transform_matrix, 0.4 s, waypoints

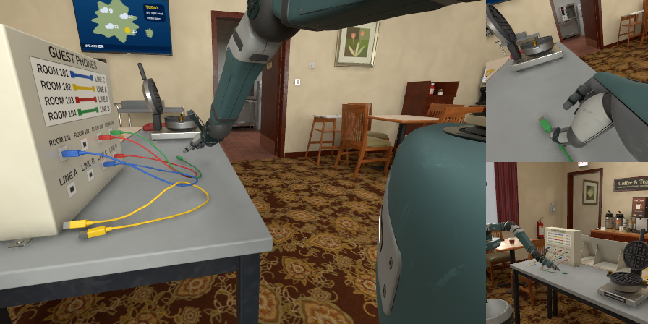R 811 -331 830, 78 23 -58, 28 -96 0, 23, tips 15 20 124, 15 74 125, 6 43 74. Base. Camera 153 235 1023, 56 -78 -28, -81 -59 0
matrix: 0.553 0.279 0.785 0.811 0.159 -0.960 0.229 -0.331 0.818 -0.002 -0.575 0.830; gripper: 0.023; thumb: 0.015 0.020 0.124; index: 0.015 0.074 0.125; middle: 0.006 0.043 0.074
base: 0.000 0.000 0.000

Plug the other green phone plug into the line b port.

matrix: 0.549 0.304 0.779 0.855 0.174 -0.953 0.250 -0.324 0.818 -0.002 -0.576 0.805; thumb: 0.014 0.020 0.124; middle: 0.006 0.044 0.074
